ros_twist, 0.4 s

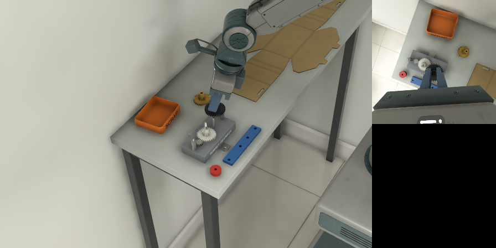R 466 194 104, 25 13 -96, 47 -88 0, 13. Camera -96 917 961, 48 -52 -71, -79 -61 -8

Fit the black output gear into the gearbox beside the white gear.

twist: {linear: {x: 0.002, y: 0.007, z: -0.016}, angular: {x: 0.00, y: 0.00, z: 0.03}}
gripper: {position: 0.000}
